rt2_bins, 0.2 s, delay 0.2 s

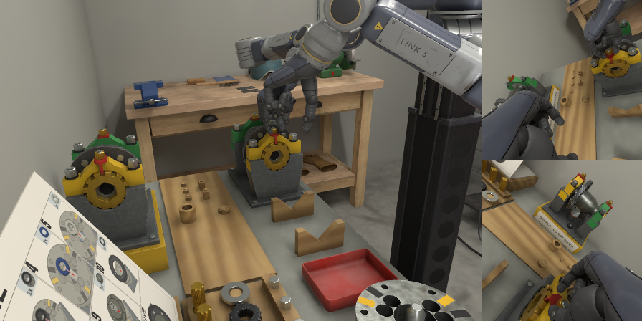R 378 -41 197, 0 0 -100, 99 15 0, 9, tips 15 29 125, 15 64 126, 6 43 74, -10 40 66, -22 39 60. L 440 203 289, 0 0 -100, -50 87 0, 27, tips 15 -17 124, 15 -76 125, 6 -43 74, -10 -40 66, -22 -39 60. Base. Camera 720 835 505, -25 -89 -39, -96 29 -5

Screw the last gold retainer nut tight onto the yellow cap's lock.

0 128 127 128 128 127 176 232 127 128 128 128 128 128 128 128 128 128 128 128 128 128 128 128 127 128 128 128 128 183 128 128 128 128 128 128 128 128 128 128 128 128 128 128 128 128 128 128
